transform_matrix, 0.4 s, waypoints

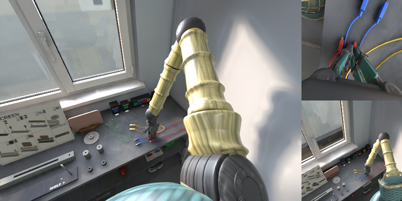R 493 -448 24, 0 -1 -100, 96 -27 0, 7. Camera 111 -60 844, 54 -53 -66, -70 -72 0
matrix: 0.271 0.963 -0.005 0.493 0.962 -0.271 -0.006 -0.448 -0.007 -0.003 -1.000 0.024; gripper: 0.007

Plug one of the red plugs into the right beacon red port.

matrix: 0.271 0.963 -0.006 0.485 0.963 -0.271 -0.004 -0.445 -0.005 -0.004 -1.000 0.024; gripper: 0.019
